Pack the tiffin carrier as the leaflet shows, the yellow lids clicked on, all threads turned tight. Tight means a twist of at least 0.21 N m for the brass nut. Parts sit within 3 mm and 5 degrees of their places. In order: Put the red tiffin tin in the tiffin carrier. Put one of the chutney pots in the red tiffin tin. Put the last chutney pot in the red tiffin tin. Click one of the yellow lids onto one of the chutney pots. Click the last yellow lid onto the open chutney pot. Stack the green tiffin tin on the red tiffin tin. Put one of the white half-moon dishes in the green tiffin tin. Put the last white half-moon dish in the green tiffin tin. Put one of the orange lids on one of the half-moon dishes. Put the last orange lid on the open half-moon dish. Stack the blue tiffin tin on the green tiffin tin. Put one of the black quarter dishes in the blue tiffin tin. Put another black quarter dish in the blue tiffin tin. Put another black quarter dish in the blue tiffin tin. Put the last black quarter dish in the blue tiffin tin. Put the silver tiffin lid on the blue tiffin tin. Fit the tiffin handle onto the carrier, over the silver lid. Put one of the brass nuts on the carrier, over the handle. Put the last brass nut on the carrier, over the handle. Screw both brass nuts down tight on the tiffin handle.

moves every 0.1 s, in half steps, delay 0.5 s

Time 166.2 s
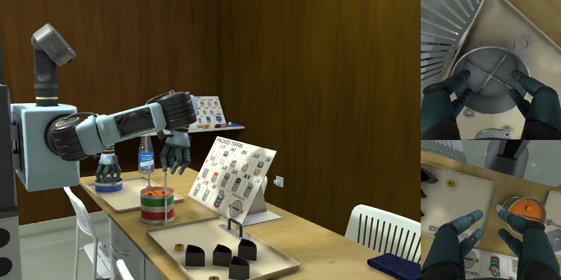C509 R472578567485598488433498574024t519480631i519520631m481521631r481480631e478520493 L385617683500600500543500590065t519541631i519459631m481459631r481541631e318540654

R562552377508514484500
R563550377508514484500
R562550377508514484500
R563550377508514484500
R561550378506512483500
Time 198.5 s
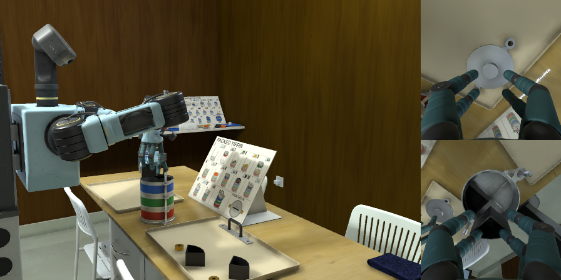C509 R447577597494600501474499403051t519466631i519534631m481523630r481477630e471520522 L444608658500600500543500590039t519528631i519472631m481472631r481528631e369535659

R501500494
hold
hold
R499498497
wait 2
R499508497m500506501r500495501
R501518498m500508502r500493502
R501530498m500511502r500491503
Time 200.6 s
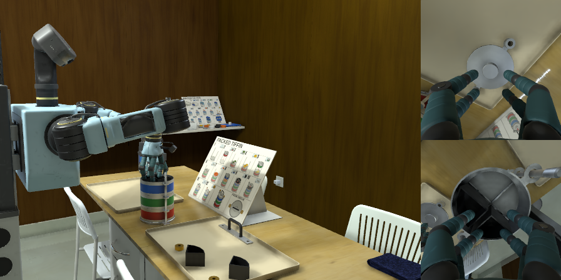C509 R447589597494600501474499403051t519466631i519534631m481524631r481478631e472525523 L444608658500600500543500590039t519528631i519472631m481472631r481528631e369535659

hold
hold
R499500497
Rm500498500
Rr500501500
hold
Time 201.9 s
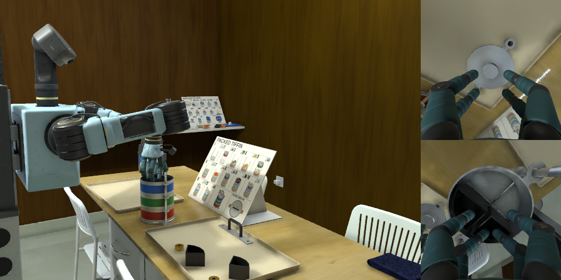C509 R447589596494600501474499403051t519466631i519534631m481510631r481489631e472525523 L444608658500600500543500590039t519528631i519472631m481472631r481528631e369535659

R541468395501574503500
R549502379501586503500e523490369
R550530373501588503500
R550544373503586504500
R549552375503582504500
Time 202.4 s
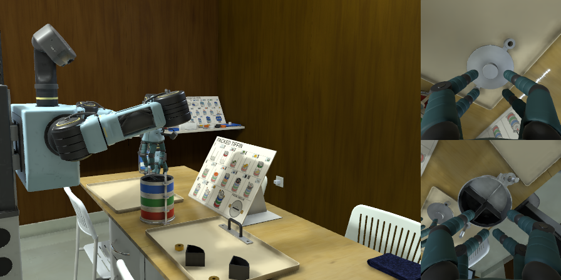C509 R450572589494600503463500407051t519466631i519534631m481510631r481489631e474518514 L444608658500600500543500590039t519528631i519472631m481472631r481528631e369535659

R549554375501582503500
R549556375501580503500
R548556372501580503500
R547556374502580501500
R547556374502582501500
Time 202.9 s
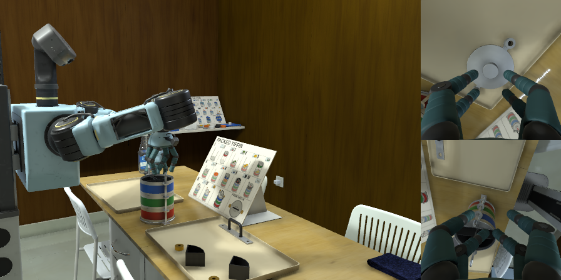C509 R460577565495600508417501444051t519466631i519534631m481510631r481489631e477519485 L444608658500600500543500590039t519528631i519472631m481472631r481528631e369535659

R547556374500582500500
R549556375500582500500
R548556377500580500500
R548556377501580498500
R546556377501580498500
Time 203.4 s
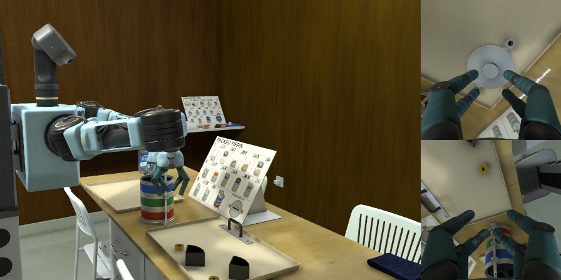C509 R472589537500599512400500504051t519466631i519534631m481510631r481489631e469529456 L444608658500600500543500590039t519528631i519472631m481472631r481528631e369535659

R543556383499576497500
R532556409499560497500e438526467
R521552439499538497500
R511538470498520499500
hold
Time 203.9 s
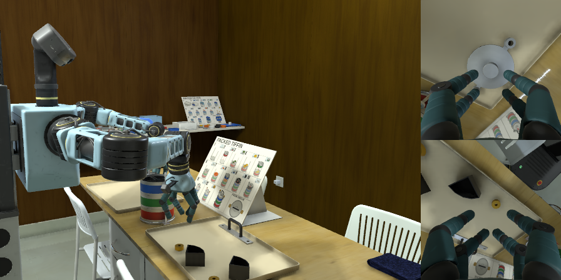C509 R483600512507599512418499557051t519466631i519534631m481510631r481489631e451539436 L444608658500600500543500590039t519528631i519472631m481472631r481528631e369535659

hold
hold
hold
hold
hold
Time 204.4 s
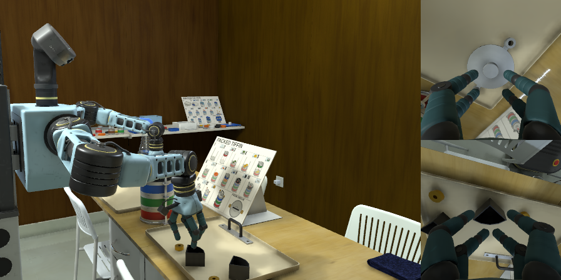C509 R487609502510599509433500574051t519466631i519534631m481510631r481489631e442543432 L444608658500600500543500590039t519528631i519472631m481472631r481528631e369535659

R497498501
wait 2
R497500501t500512500i500488500m500505500r500495500
R497502501
R497504501t500513499i500487499r500496500
R498506499t500502499i500496499m500500499r500500499
R498506499t500506498i500492497m500491497r500509497
Rt500505500i500496500m500501500r500499500
R498504499t500504501r500498501
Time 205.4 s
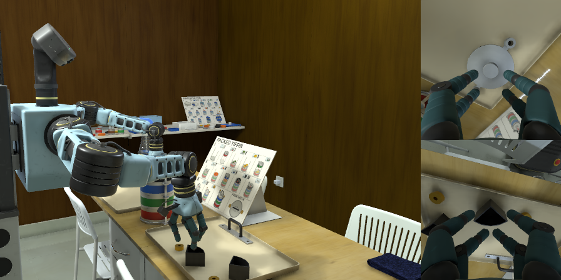C509 R487609502510599509433500574036t519475632i519526632m481513631r481486631e443542432 L444608658500600500543500590039t519528631i519472631m481472631r481528631e369535659

R498506499t500503501i500498502
R498518499t500503499i500496499m500496499r500504499
R496528498500502500500t500511495i500484493m500483493r500516493
R496536498t500500501i500499500m500501500r500498500
R496536498t500497502m500506502r500494502
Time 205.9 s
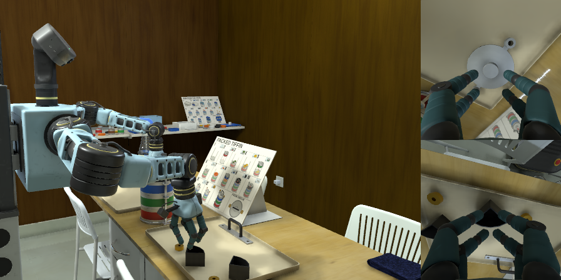C509 R487610502510599509433500574018t519483631i519518630m481513630r481487630e443542432 L444608658500600500543500590039t519528631i519472631m481472631r481528631e369535659

R498526499
hold
Rt500499500
hold
hold
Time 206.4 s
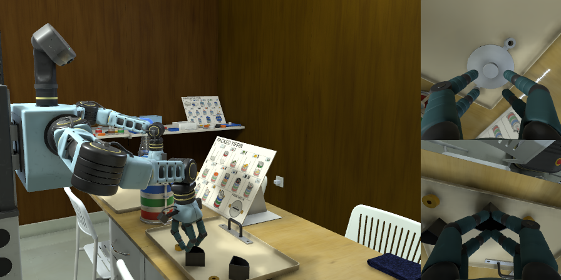C509 R486616502510599509434500575009t519487631i519512630m481511629r481489630e444542433 L444608658500600500543500590039t519528631i519472631m481472631r481528631e369535659

Rt500488500i500508500m500507500r500493500
hold
Rt500487500i500508500m500507500r500493500
Rt500490499i500509500m500507500r500493500
Ri500509500m500505500r500495500
Rt500496500i500509500m500506500r500494500
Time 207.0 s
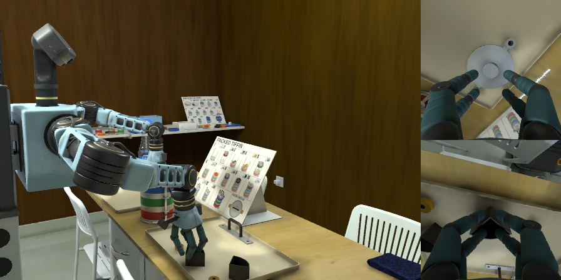C509 R486618502510599509434500575018t519482631i519516631m481516631r481484631e444542433 L444608658500600500543500590039t519528631i519472631m481472631r481528631e369535659

Ri500507500m500509501r500491501
Rm500511501r500489501
Rm500512502r500488502
hold
hold
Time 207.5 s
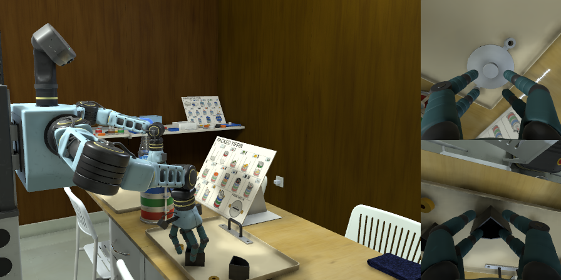C509 R486618502510599509434500575046t519467631i519528631m481522630r481478631e444542433 L444608658500600500543500590039t519528631i519472631m481472631r481528631e369535659

R497478501
R496454504500496500500
R488438523500474500500
R481436542500448500500
R474440561500424500500
R471446572497412501500
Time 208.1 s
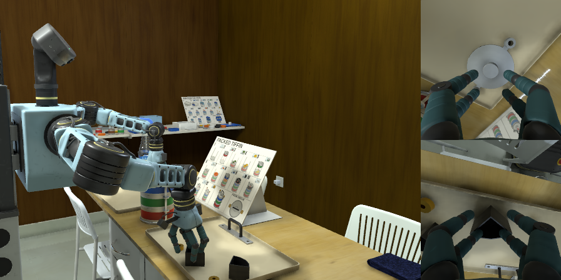C509 R486616502510599509434500575052t519466631i519534631m481523631r481477631e444542433 L444608658500600500543500590039t519528631i519472631m481472631r481528631e369535659

R469448576497406501500
R468450578497406501500
R468448578499404502500
R467448580499404502500e564462561
R466448577500404500500
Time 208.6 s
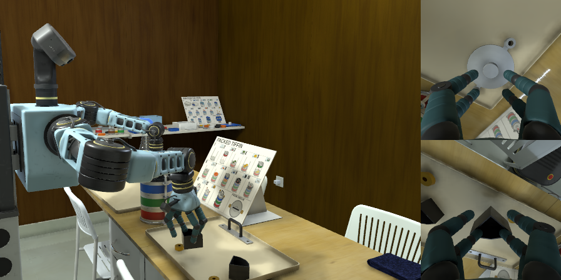C509 R483605511506599512411500546052t519466631i519534631m481523631r481477631e448540435 L444608658500600500543500590039t519528631i519472631m481472631r481528631e369535659

R466450577498406499500
R466450577498406499500
R467450580498404499500
R467450580500404500500
R467450580500404500500e540460589
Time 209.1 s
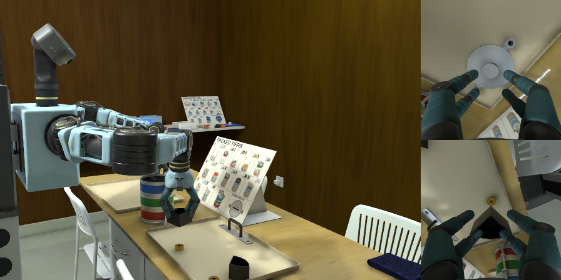C509 R476594527497599511402500479052t519466631i519534631m481523631r481477631e462534446 L444608658500600500543500590039t519528631i519472631m481472631r481528631e369535659

R465450579500404500500e533458595
R466448577501404498500
R466450577501406498500
R466450577501406498500
R465450579501404498500
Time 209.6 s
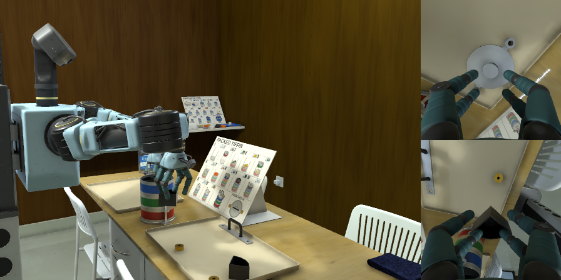C509 R469583545491599505443499418052t519466631i519534631m481523631r481477631e472526464 L444608658500600500543500590039t519528631i519472631m481472631r481528631e369535659

R465450579501404498500
R466450577501404498500
R466450577501404498500e491478598
R466450577503404499500e484476595
R466450577503404499500e479478592
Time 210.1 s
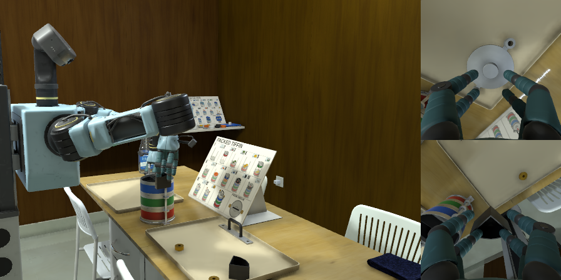C509 R463574560491600499501499400052t519466631i519534631m481523631r481477631e477519484 L444608658500600500543500590039t519528631i519472631m481472631r481528631e369535659

R465454574503406499500e476486589
R467460571503408499500
R471486564503416499500
R475514555503430499500
R484556537503454499500
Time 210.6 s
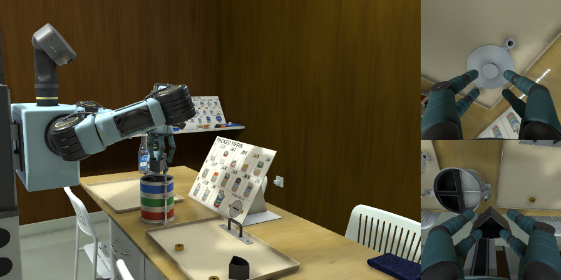C509 R457563576494600494565499424052t519466631i519534631m481523631r481477631e475514504 L444608658500600500543500590039t519528631i519472631m481472631r481528631e369535659

R491586518503476499500
R496594504
R499580497
R499550497
R499524497
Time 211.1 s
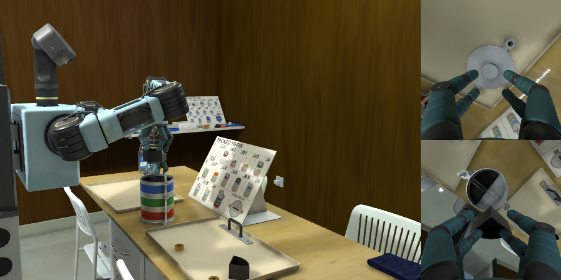C509 R451564590498600493596499472052t519466631i519534631m481523631r481477631e471515519 L444608658500600500543500590039t519528631i519472631m481472631r481528631e369535659

hold
hold
hold
hold
hold
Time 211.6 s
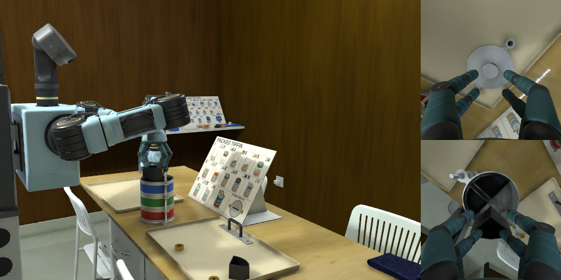C509 R451577590499600493597500474052t519466631i519534631m481523631r481477631e472521520 L444608658500600500543500590039t519528631i519472631m481472631r481528631e369535659

R500498496
R501498494
hold
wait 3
R499508497m500505501r500495501
R499518497m500507501r500492501
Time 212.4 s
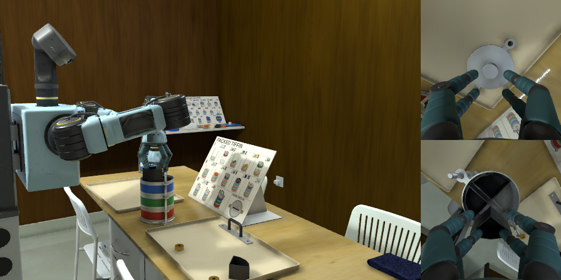C509 R451577590499600494596500474052t519466631i519534631m481523631r481477631e473521520 L444608658500600500543500590039t519528631i519472631m481472631r481528631e369535659

R499532497m500510501r500490501
R499540497m500512502r500488501
R498544495m500515502r500485501
R498542495m500518502r500483501
R500534496
R499528497
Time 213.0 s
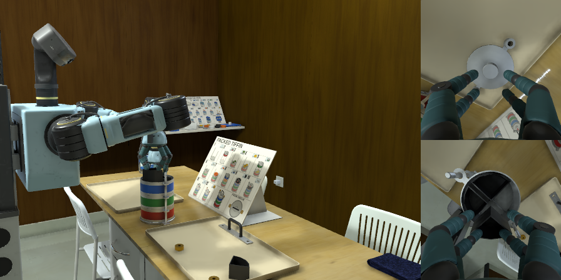C509 R451579590499600493596499474052t519466631i519534631m481523631r481477631e473523520 L444608658500600500543500590039t519528631i519472631m481472631r481528631e369535659

R499522497m500503500r500496501
R497518496m500505501r500493502
Rm500507501r500490503
R499506497m500510501r500488503
Rm500513501r500486502
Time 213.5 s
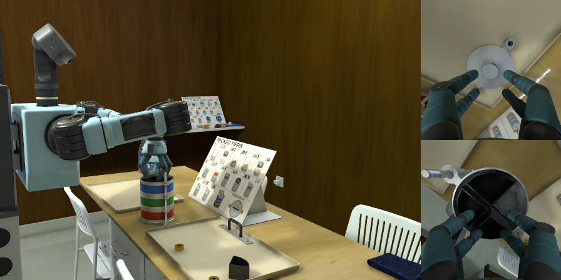C509 R451588590499600493596500474052t519466631i519534631m481523631r481477630e474526520 L444608658500600500543500590039t519528631i519472631m481472631r481528631e369535659

Rm500516501r500484501
hold
hold
Rm500489501r500512500
Rm500488501r500513500
Rr500512500
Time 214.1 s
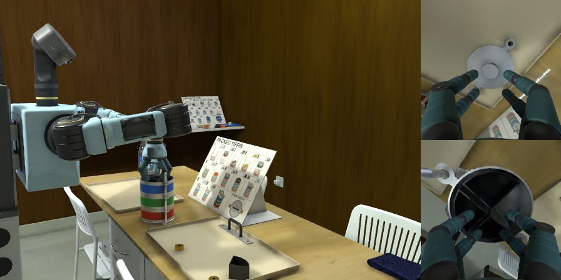C509 R451590590498600493596500474052t519466631i519534631m481523630r481477631e474527520 L444608658500600500543500590039t519528631i519472631m481472631r481528631e369535659

hold
hold
hold
hold
hold
hold
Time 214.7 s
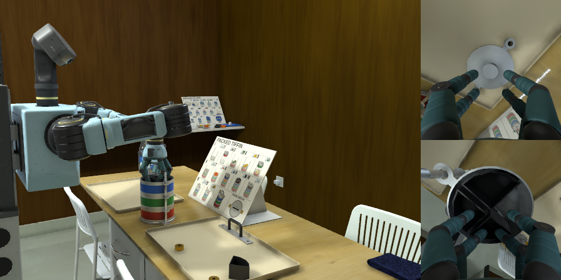C509 R451590590499600493596500474052t519466631i519534631m481511631r481489631e474528520 L444608658500600500543500590039t519528631i519472631m481472631r481528631e369535659

R500476496
R501448494
R508412484
R514392471500504500500
R525402454499528502500e506454452
R535426439499556502500
R543458428499584502500
R550482418497602501500
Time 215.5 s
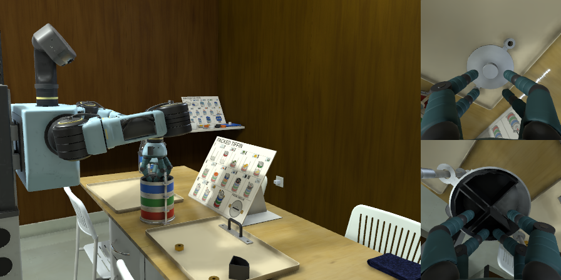C509 R451583589499600494597500474052t519466631i519534631m481511631r481489631e474525519 L444608658500600500543500590039t519528631i519472631m481472631r481528631e369535659

R555506407496612503500
R559524400498614504500
R563536393498616504500e505516377
R563540391499616502500
R564542389499616502500
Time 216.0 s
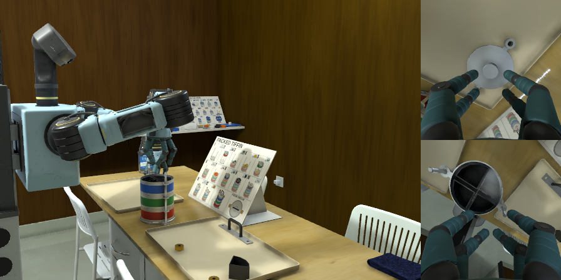C509 R457570579496600495583500445052t519466631i519534631m481511631r481489631e476518505 L444608658500600500543500590039t519528631i519472631m481472631r481528631e369535659

R564542389499616502500
R564544389499614502500
R563544391499614502500
R563544391499614502500
R563542391501616503500
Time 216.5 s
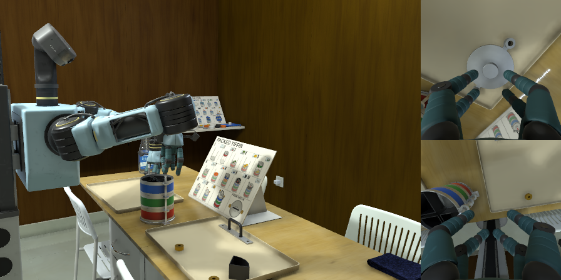C509 R470575559491600499516501401052t519466631i519534631m481511631r481489631e477521480 L444608658500600500543500590039t519528631i519472631m481472631r481528631e369535659

R565542392501616503500
R565542392502616501500
R563542391500614500500
R563542391500614500500
R563542391500614500500
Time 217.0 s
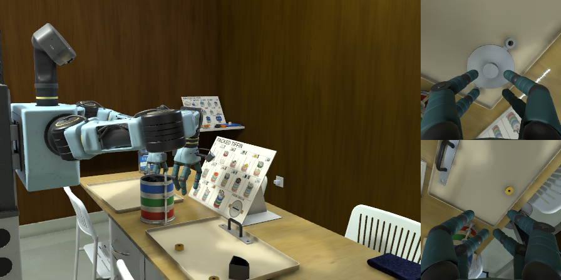C509 R485585534492599508432501427052t519466631i519534631m481511631r481489631e469530456 L444608658500600500543500590039t519528631i519472631m481472631r481528631e369535659

R563544391500616500500
R563544391501616498500
R563542391501616498500
R564540394501614498500
R561542401499608497500e482510491
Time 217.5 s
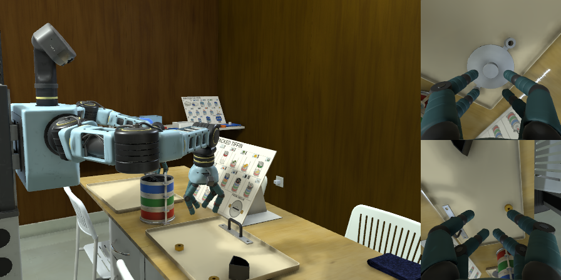C509 R498593514499599513400500493052t519466631i519534631m481511631r481489631e457536441 L444608658500600500543500590039t519528631i519472631m481472631r481528631e369535659

R545544424499582497500e492510498
R529544450499554497500e499508502
R514532476
hold
hold
